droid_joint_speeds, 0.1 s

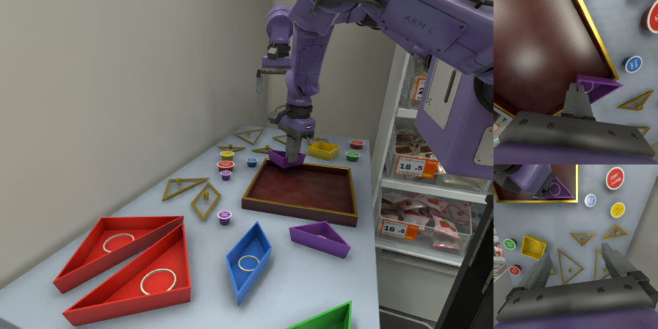R joints 129 37 54 96 92 93 -87, 520 -181 199, 0 0 -100, 96 27 0, 94. L joints 120 2 53 100 -49 -59 -34, 430 -48 62, 7 -6 -100, 77 -64 9, 2. Torso joints 727. Base. Camera 293 675 355, 32 -86 -40, -93 -36 1

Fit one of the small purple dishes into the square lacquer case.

[0.01, 0.01, 0.00, 0.01, 0.00, 0.00, 0.01, 0.00, -0.05, -0.05, -0.06, 0.00, -0.08, 0.10, 0.02, 1.00, 0.000, 0.000, 0.000, 0.00]
